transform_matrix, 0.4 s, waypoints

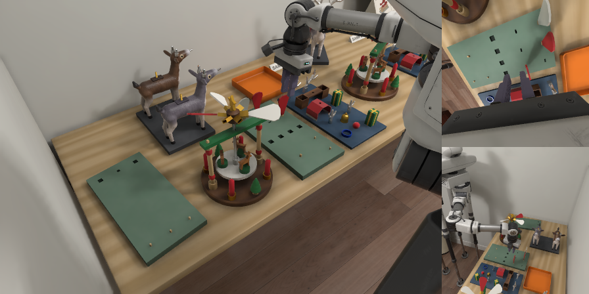R 774 -79 136, -7 9 -99, 98 18 -5, 20. Base. Camera 43 370 679, 71 -22 -67, -33 -94 -4
matrix: -0.170 0.983 -0.065 0.774 0.980 0.176 0.090 -0.079 0.100 -0.049 -0.994 0.136; gripper: 0.020
base: 0.000 0.000 0.000

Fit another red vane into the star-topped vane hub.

matrix: -0.261 0.965 -0.018 0.804 0.965 0.261 -0.002 -0.087 0.003 -0.018 -1.000 0.121
